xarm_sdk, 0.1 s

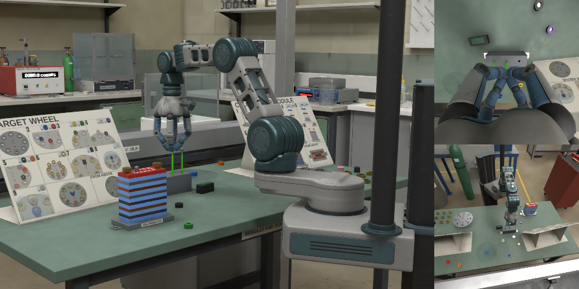R 605 -260 1014, 0 0 -100, 97 25 0, 6, tips 0 -13 156, 12 0 157, 0 12 157, -14 0 157. Base. Camera -112 1550 1342, 30 -94 -16, -95 -30 1
arm.set_servo_cartesian([605.0, -259.7, 1014.2, 179.9, -0.1, 104.7])
arm.set_gripper_position(33)
arm.move_thumb(0.0, -13.4, 156.5)
arm.move_index(11.7, 0.0, 157.0)
arm.move_middle(0.0, 11.9, 157.0)
arm.move_ring(-13.5, 0.0, 156.7)
base.move(0.0, 0.0, 0.0)

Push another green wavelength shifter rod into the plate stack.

arm.set_servo_cartesian([604.9, -259.6, 1046.3, 179.9, -0.1, 104.7])
arm.set_gripper_position(0)
arm.move_thumb(0.0, -3.1, 151.4)
arm.move_index(-5.4, 0.0, 146.8)
arm.move_middle(0.0, -5.2, 146.8)
arm.move_ring(2.7, 0.0, 147.4)
base.move(0.2, 0.0, 0.0)
